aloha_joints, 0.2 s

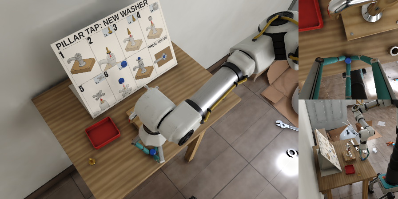R joints 67 28 -102 121 60 -81 -132, 398 0 853, 0 0 -100, -66 -75 0, 19, tips 0 -18 199, 14 7 199, -13 7 199. Torso joints 468. Base. Camera 177 175 1633, 43 -31 -85, -59 -81 0
[1.170, 0.494, -1.786, 2.108, 1.048, -1.422, -2.301, 0.11, 0.000, -0.018, 0.199, 0.014, 0.007, 0.199, -0.013, 0.007, 0.199, 0.468, 0.000, 0.000, 0.000]

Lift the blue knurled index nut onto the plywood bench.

[1.171, 0.495, -1.783, 2.109, 1.051, -1.423, -2.295, 0.13, 0.000, -0.020, 0.199, 0.016, 0.008, 0.199, -0.015, 0.008, 0.199, 0.468, 0.000, 0.000, 0.000]
